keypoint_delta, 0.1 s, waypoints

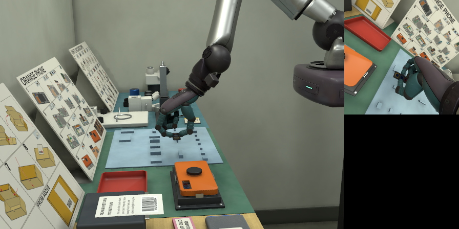R 1 337 1035, 0 100 0, -100 0 -6, 8, tips 18 30 107, 18 61 108, 7 43 69, -10 41 62, -22 40 56. Base. Camera 406, -1 25 97, 100 2 0

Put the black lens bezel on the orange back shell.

R517500364495501500504501501t500501499i500497499m500500501r500500500l500500500 B500501500
